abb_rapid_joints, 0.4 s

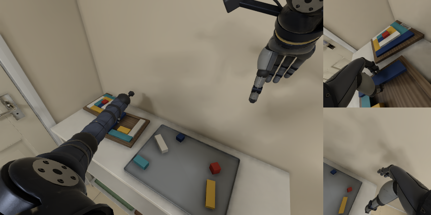R joints 114 9 -77 90 -103 100 -101, 506 55 1302, 0 0 -100, 100 0 0, 96, tips 15 -12 123, 21 106 124, 4 106 125, -13 107 122, -28 104 102. L joints 29 43 -6 52 2 -82 86, 481 683 841, 0 2 -100, 22 -97 -2, 31, tips 15 -23 124, 24 -69 126, 6 -69 125, -10 -43 56, -22 -42 51. Torso joints 770. Base. Camera 118 52 1492, 62 47 -64, 60 -80 0
T_ROB_R: MoveAbsJ [114.1,8.8,-77.3,89.9,-102.9,100.4,-101.4], vmax, fine, tool0;
T_ROB_R: g_MoveTo 96.0;
T_ROB_R: Set_thumb [14.9,-12.0,123.1];
T_ROB_R: Set_index [21.1,105.6,124.2];
T_ROB_R: Set_middle [4.0,106.3,125.3];
T_ROB_R: Set_ring [-12.5,106.7,121.6];
T_ROB_R: Set_little [-28.2,104.4,102.2];
T_ROB_L: MoveAbsJ [29.3,43.2,-5.9,51.8,2.2,-81.7,85.6], vmax, fine, tool0;
T_ROB_L: g_MoveTo 31.1;
T_ROB_L: Set_thumb [15.3,-23.3,124.4];
T_ROB_L: Set_index [24.0,-69.4,125.7];
T_ROB_L: Set_middle [5.8,-69.5,125.3];
T_ROB_L: Set_ring [-10.2,-43.3,55.6];
T_ROB_L: Set_little [-22.0,-42.1,50.6];
Set_torso [769.6];
Set_base [0.0,0.0,0.0];

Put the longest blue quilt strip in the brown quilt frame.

T_ROB_L: MoveAbsJ [29.2,42.7,-6.1,50.7,1.9,-80.6,86.1], vmax, fine, tool0;
T_ROB_L: g_MoveTo 16.2;
T_ROB_L: Set_thumb [16.0,-34.2,121.7];
T_ROB_L: Set_index [23.5,-64.3,124.7];
T_ROB_L: Set_middle [6.4,-64.4,124.2];
T_ROB_L: Set_ring [-10.5,-42.7,55.8];
T_ROB_L: Set_little [-21.6,-42.1,50.5];
